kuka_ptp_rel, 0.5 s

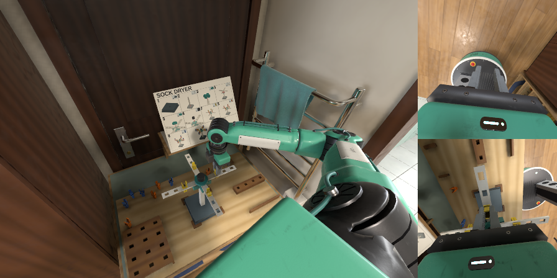R joints 35 64 -47 113 67 -90 142, 482 -376 1054, -1 1 -100, -98 21 1, 11. L joints -50 -4 27 98 -157 53 -123, 5 401 704, 0 0 -100, 100 3 0, 30. Torso joints 859. Base. Head -38 42. Camera 118 -53 1658, 59 -46 -66, -61 -79 0

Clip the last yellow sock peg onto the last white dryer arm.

R: PTP_REL {A1 -0.43, A2 -0.32, A3 -0.36, A4 -0.40, A5 -0.73, A6 0.46, A7 -0.04}
R: GRIP(7.4)
